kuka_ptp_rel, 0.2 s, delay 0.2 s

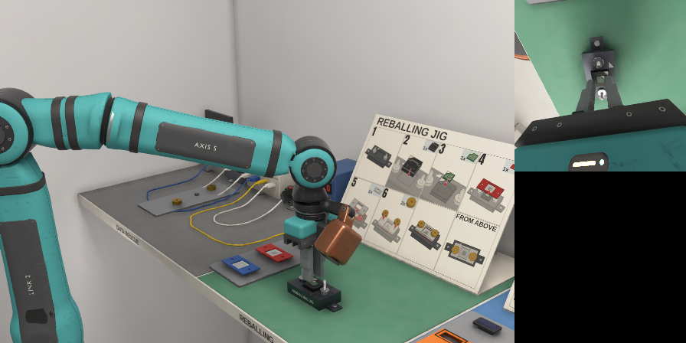R joints 57 -9 114 0 75 49, 333 -416 53, 0 -1 -100, 96 -27 1, 20. Camera -670 -911 632, 81 50 -31, 51 -86 -4

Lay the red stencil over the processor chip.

PTP_REL {A1 -4.04, A2 -2.74, A3 1.94, A4 -1.73, A5 -2.73, A6 -7.83}
GRIP(33.0)
